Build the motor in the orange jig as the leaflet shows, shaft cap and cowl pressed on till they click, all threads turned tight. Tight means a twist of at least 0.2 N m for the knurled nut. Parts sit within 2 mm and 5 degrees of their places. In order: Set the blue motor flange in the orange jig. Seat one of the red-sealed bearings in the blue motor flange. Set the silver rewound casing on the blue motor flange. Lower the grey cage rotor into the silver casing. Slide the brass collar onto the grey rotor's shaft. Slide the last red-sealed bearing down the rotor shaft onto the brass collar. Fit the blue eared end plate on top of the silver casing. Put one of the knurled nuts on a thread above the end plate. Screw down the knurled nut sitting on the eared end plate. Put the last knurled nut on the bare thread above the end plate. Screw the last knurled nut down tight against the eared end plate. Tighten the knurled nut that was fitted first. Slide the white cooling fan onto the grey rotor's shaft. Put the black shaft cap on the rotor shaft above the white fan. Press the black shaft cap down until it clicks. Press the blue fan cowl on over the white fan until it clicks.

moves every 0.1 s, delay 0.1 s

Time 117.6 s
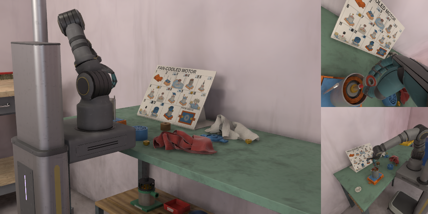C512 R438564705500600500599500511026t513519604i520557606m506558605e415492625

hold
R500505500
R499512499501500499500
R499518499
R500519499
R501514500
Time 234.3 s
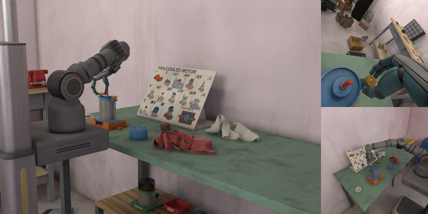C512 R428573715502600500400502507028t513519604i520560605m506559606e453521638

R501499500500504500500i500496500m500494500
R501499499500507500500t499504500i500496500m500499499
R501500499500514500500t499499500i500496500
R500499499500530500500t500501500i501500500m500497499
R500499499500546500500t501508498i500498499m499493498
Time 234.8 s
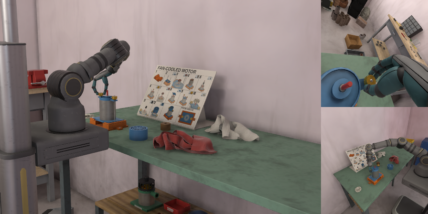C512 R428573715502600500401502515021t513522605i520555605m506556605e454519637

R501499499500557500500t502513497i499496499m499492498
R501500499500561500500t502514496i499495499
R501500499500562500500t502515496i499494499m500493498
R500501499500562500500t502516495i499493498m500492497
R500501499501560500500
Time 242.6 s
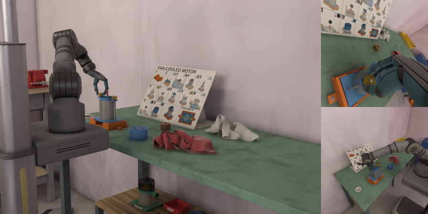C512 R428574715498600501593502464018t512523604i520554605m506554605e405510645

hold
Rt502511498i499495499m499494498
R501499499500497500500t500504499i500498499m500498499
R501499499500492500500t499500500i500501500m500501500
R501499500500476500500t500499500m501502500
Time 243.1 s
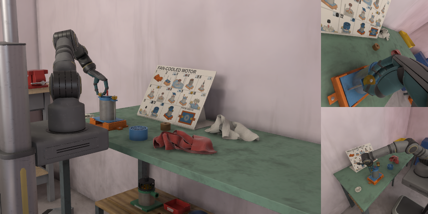C512 R428574715498600501593502464019t513523605i521554605m505554605e405510645

R501499500500458500500t500499500i500502500m500502500
R501499499500444500500t500498500i500503500m500503500
R500499499499438500500t500497500i500503500m500503500
R500499499500437500500
R500500499500437500500i500501500m500502500
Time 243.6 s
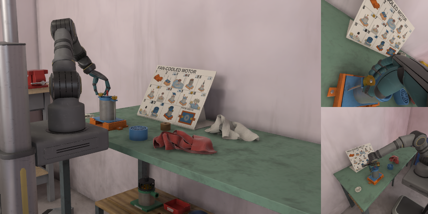C512 R428574715498600500598502522025t513520605i521558605m505557605e406498634

R500500499500437501500t500500499i500501500
R500500499500436501500t500501500
R500499500500439501500i499501500
R502499500501442500500
R502499501501443500500
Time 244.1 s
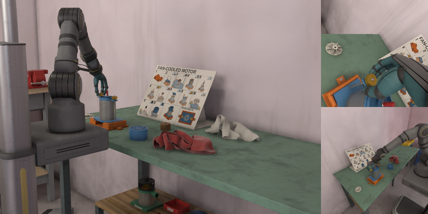C512 R428574715499600496540504592028t513519605i520559605m505559605e417489622

R502499501501442501500e571517499
R501497502501440502500
R502494502501438503500
R503494501501437503500t498499500
R504496500500436503500t498498500
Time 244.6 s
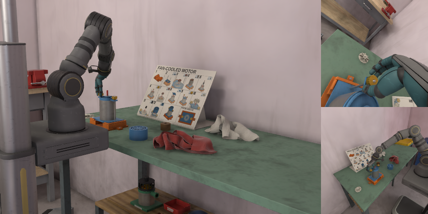C512 R427574715503600497455505589027t514520605i520560605m505560605e444496622

R503498500500436503500t499499500
R502500500500436502500
R502501499500448501500
R501501498500468501500
hold
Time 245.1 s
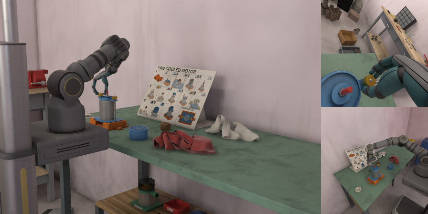C512 R428573716502600500402502518028t513519605i520560605m505560605e454518636

hold
R501499499
hold
Rt500503500i500498500m500497500
R501499499500502500500t500506500i500496500m500495500
R501499499500504500500i500496500m500495500
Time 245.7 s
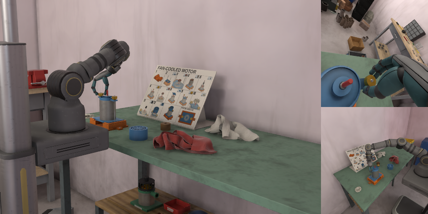C512 R428574715502600500400502506025t513520605i520559605m505558605e452521639

R501499499500507500500t500505500i500496500m500495500
R501499499500513500500t500500499i500496500m500500499
R500499500500528500500t500502499i501500500m500498499
R500499500500544500500t501509498i500498499m500495498
R500499499500556500500t502515496i499496498m500493497
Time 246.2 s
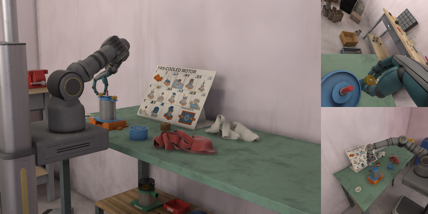C512 R428574716502600499404502529020t512523604i520555605m505556605e454517635

R501500498500561500500t502513497m500494499
R500500499500563500500t502513497i499495499m499495499
R500500499500562500500t503515496i499494499m499494498
R500500499501560500500t503516495i499493498m500492497
R501500499501557500500m500492497
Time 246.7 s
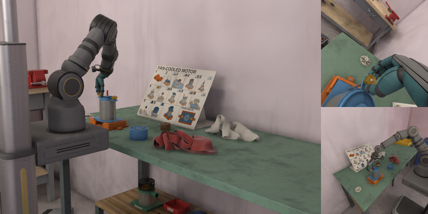C512 R428574715501600497463503593018t512525604i520555605m505555605e445497622

R501500499501555500500
R500499499501555500500
R500498500501556499500
R501498500500559499500
R501498500500561498500
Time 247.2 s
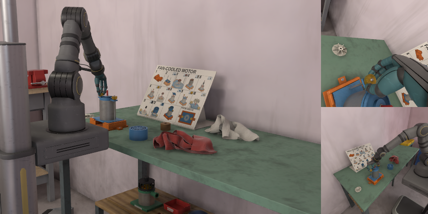C512 R428574715497600497543504590017t512526604i521555605m505555605e419489622

R501498500500563498500
R501498500500563497500
R502498500500563498500
R502499500501563498500
R502499499500563499500
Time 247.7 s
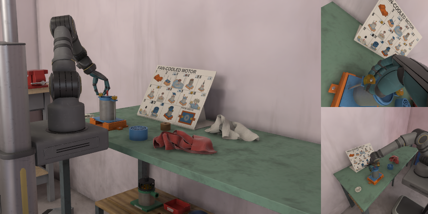C512 R428574715497600500598503520017t513524604i520555605m505554605e406496633

R501499499500553499500
R501499499500533500500
R501499499500515500500
hold
hold
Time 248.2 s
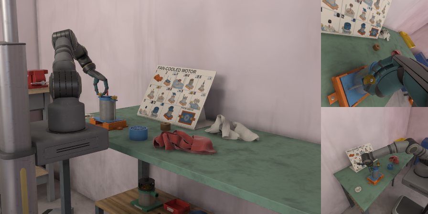C512 R428574715498600501593502463017t513524604i520555605m505554605e404510645

hold
R502499499500497500500t502514496m500495498
R502499499500491500500t501505499i499498500m500498500
R502498499500472500500t500499500i500501500m500501500
R502498500500453500500i500501500
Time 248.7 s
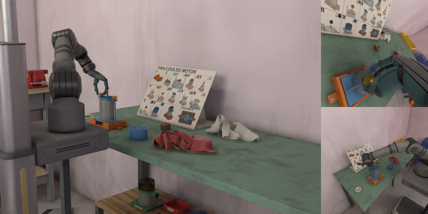C512 R428574715498600501595502469019t513523605i520555605m505554605e404510644

R501499499500439500500t499499500i500502500m500502500
R500500499499433500500t499499500i500503500m500503500
R500500499499431500500t499499499i500503500m500504500
R499500499500431501500t499499499i500501500
R499500499500434501500m500501500
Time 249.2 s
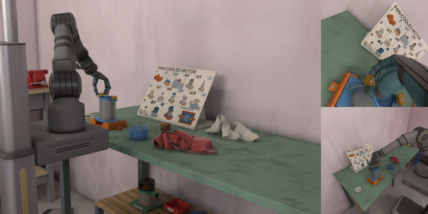C512 R429574715498600498584503555026t513520605i520558605m505558605e407494630

R499499499500437501500t500499500m500501500
R501499500501441500500i500501500
R502499500501443500500
R502498500501443501500
R501497501501440501500e574522500
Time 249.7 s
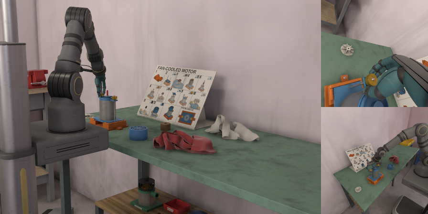C512 R428575715501600496509504600028t513519604i520559605m505560605e423489622

R501495502501436502500
R503494502502433503500t498500500
R504494501502431503500
R503496500501431503500
R503498500500432502500
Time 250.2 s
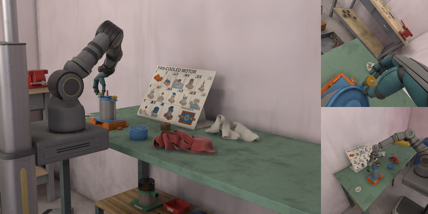C512 R428574715503600498423504564027t513519604i520559605m505560605e451503625

R502500499500432501500
R502501499499439501500
R501501498499459501500
hold
hold
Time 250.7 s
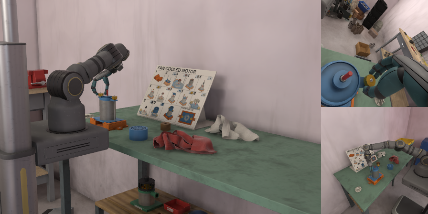C512 R428574716502600500401502486027t513519604i520559605m505560605e448525644

hold
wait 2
R500499499
Rt500503500i500497500m500496500
R500499499500502500500t500504500i500496500m500495500
R501499500500504500500t500504500m500495500
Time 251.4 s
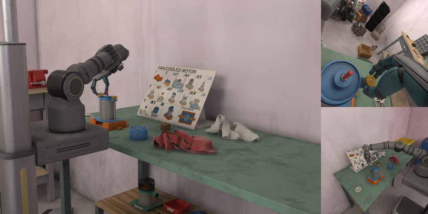C512 R428574715502600500401502483026t513520604i520558605m505559605e447526645

R501499499500508500500t500504500i500496500m500495500
R501499499500515500500t500499500i500496500m501500500
R501499500501532500500i500498500m500500499
R501499500501549500500t501506499m500496499
R501499499501560500500t501513497i499496499m499493498
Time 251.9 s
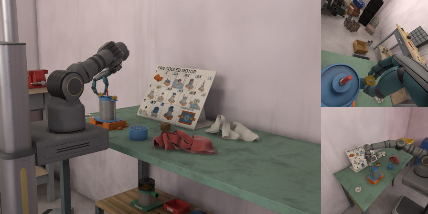C512 R428574716502600499400502501021t512521605i521554605m506556606e451521640

R501500498500565501500t502518495i498493498m499491497
R500500498500566501500t502516495
R500500499500566500500t503516495i498492497m500491496
R501501499500565500500m500491497
R501501499500564500500
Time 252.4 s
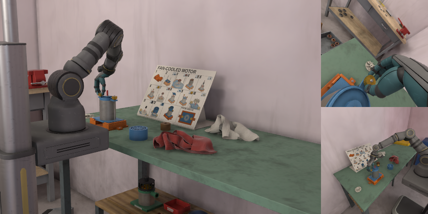C512 R428574716502600497441503581017t511524604i520554605m505554605e449500623

R501500498501560500500
R501499498501556500500
R501499499501556500500
R501499499501559499500
R501498499501562498500
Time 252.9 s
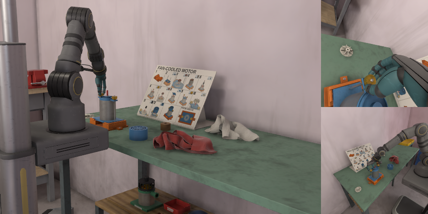C512 R428574715498600497525503597017t512525604i520555605m505554605e421489622

R501498500501564498500
R501498500500565498500t501514496m500490496
R501499500500566498500
R501499499500552498500
R500499499500531499500
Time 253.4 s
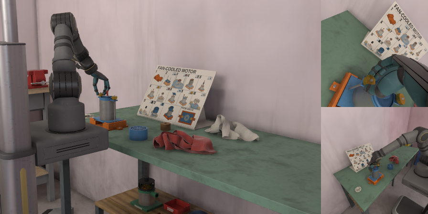C512 R428574716497600499593503537017t512524604i520554605m505553605e406495631

hold
hold
hold
R501499499
Rt501512497i499495499m500494498
R501499499500497500500t500503499i500499499m500498499
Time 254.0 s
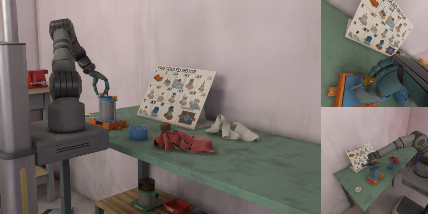C512 R428574715498600500599502510017t512523604i520554605m505553605e404500636

R501500499500490500500t500499500i500501500m500501500
R501500500500473500500t500499500i500501500m500501500
R501501500500455500500t500499500i500502500m500502500
R501501500500444500500t500498500i500503500m500502500
R500502499500439500500t500498500m500503500
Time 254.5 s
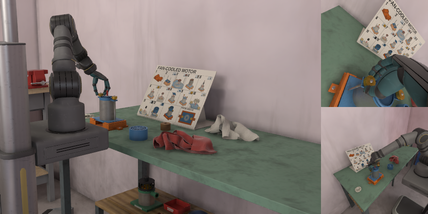C512 R428574716498600499590502544023t512520605i520556605m505555606e406495631

R500501499500438501500i500501500
R500501499500442501500i500501500m500503500
R502499500501461500500t501500500
R502498500502480500500
Ri500501501m501501500
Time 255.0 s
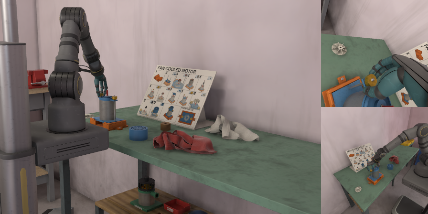C512 R428575715499600498533503594027t512519604i520558605m505559606e418489623

hold
Ri500501500
Rt500501500i500498500m500499500
R502500499t500505500i500494500m500494500
R502501499501500500500
Rt500505500i500494500m500494500
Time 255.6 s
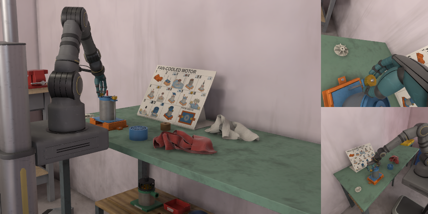C512 R428574715499600498530502595024t512521604i520557606m505558606e419489622

Rt500501500i500498500m500498500
R501500499500502500500t501512496i499493497m500494497
R501501499500505500500t502524491i498487495m499489494
R501500499500510500500t503530487i497484494m499486493
R501500499500516500500
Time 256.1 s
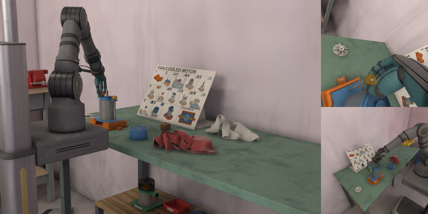C512 R428575715499600499532501595017t513524604i520554605m505553605e418489622

R501499500500524500500i497484494
R501499499500531499500
R502499499500536499500m500486494
R502499499500539499500
R502499499501532500500
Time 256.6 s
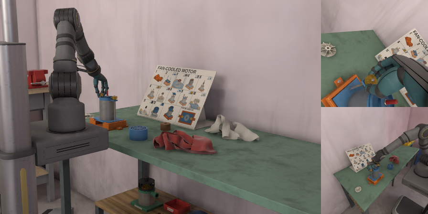C512 R428575715499600499563501578016t511525604i520554605m505554605e411490625

R501499499501520500500
hold
Rt507528487m498485493
hold
hold
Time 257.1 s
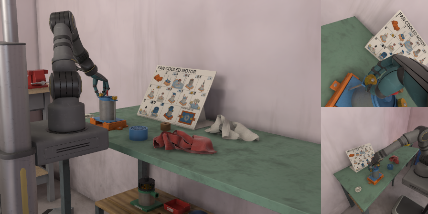C512 R428575715499600500583501556016t510525604i520553605m506554605e407493628

R502499499500511500500
R502499499500523500500
R502499500500531500500
R501499499500532500500
R501499499500523500500
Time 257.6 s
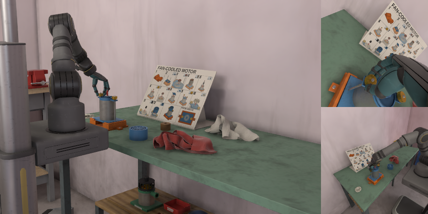C512 R428575715499600500593500538016t511524604i520553605m506553605e404495631

R501499499500513500500
Rt508529487
hold
hold
R502499499500497500500t506522492i498488496m499489495
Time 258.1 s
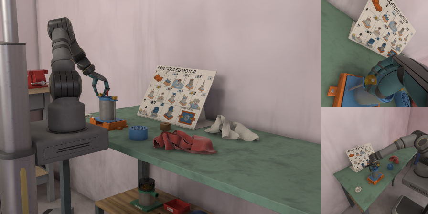C512 R428575715500600500598500518016t511524604i520553605m506553605e403499634

R502499499500491500500t502508498i499496499m500496499
R502499499500476501500t500499500i500501500m500501500
R501500499499459501500t500499500i500501500
R501500499499448501500t500499500i500502500m500502500
R500500499500443500500i500502500m500503500
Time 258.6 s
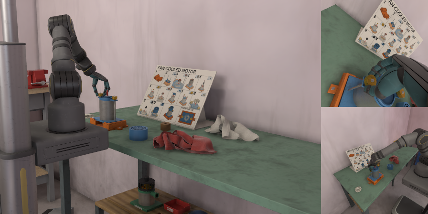C512 R428575715499600500592501540021t511521604i520554605m506554605e405495631

R500500499500441501500t500497500i500505500m500505500
R500499499500444500500i500505500
R501498500501461500500t501498500i500503500
R501497501502479500500
Ri500499500
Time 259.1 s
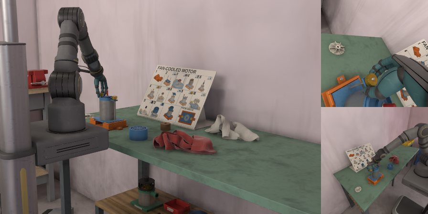C512 R428575715500600498536502593029t511519604i520560606m506560605e417489622

Rt501500500
hold
hold
Rt500504500i500494500m500495500
hold
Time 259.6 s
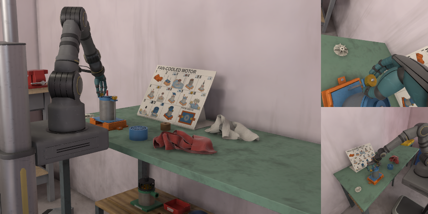C512 R428575715500600499530501595028t513519604i520559606m506560605e418488622

Rt500504500i500494500m500495500
R501499499500501500500t500504501i500499500m500495500
R501500499500503500500t500499500i500498499m500499499
R501500499500507500500t501510497i499492498m499495498
R501500499500513500500t502520493i498488496m499491496
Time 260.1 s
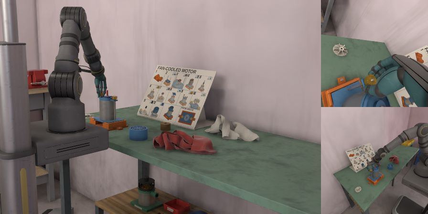C512 R428575715500600500532501595020t513522605i520555606m506555605e418488622

R501499499500519500500t502521493i498488496m499490496
R501499499500526500500t503521493i498487496m500490496
R502499499501533500500t504523491i497486495m500488495
R502499499501538500500t506526489i497485495m500486494
R502499499501538499500t508527488i497485494m499486493
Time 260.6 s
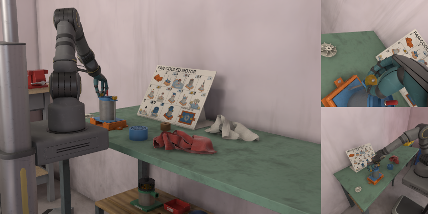C512 R428575715499600500562501578016t509524604i521552605m506554605e411490624

R502498499500527499500
R502498499500515500500t510527488m498485493
hold
R501499499
Rt511527489i495485494m500488495
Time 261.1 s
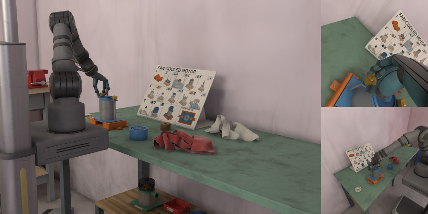C512 R428575715499600500583501556015t508525603i522552605m505552604e406493628

hold
R501499500500507500500
R501499500500519500500t511527488
R500499500500523500500
R500499500500517500500
